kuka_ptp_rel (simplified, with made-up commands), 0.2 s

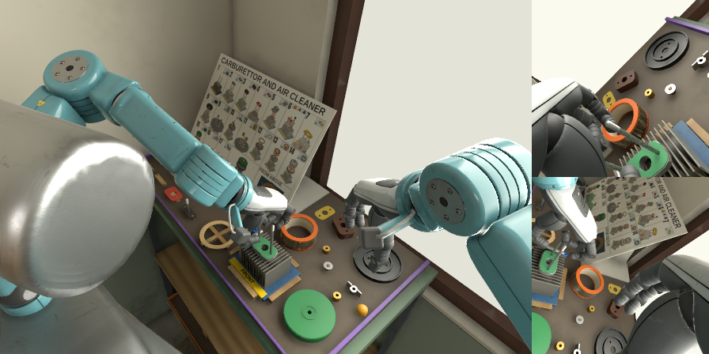R joints 132 69 -81 122 108 -79 16, 433 -235 244, 1 -2 -100, 75 66 0, 64, tips 15 8 124, 21 86 126, 4 86 125. L joints 127 10 -98 113 72 -74 89, 455 -62 120, 2 0 -100, -94 35 -1, 25, tips 16 -19 107, 17 -75 108, 6 -44 74. Torso joints 196. Base. Camera 86 -267 620, 66 38 -64, 53 -85 4

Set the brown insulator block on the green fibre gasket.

R: PTP_REL {A1 -2.31, A2 -4.04, A3 -6.06, A4 -3.42, A5 -5.49, A6 6.62, A7 -2.55}
R: GRIP(64.0)
L: PTP_REL {A1 1.08, A2 6.26, A3 3.64, A4 -0.23, A5 5.55, A6 4.47, A7 -15.57}
L: GRIP(25.4)
SET_torso({t1 -1.7})
